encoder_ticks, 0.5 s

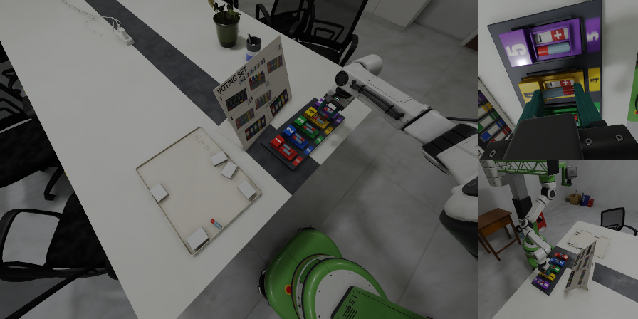R joints 105 57 -95 88 59 -79 74, 599 -482 79, 10 0 -100, -99 -2 -10, 49. Torso joints 508. Base. Head -42 65. Camera 487 154 657, 31 -28 -91, -67 -74 0
3245,2699,968,3047,2717,1147,2893,49,508,0,0,2048,1570,2789

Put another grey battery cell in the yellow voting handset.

3240,2683,961,3025,2705,1164,2884,37,508,0,0,2048,1570,2787
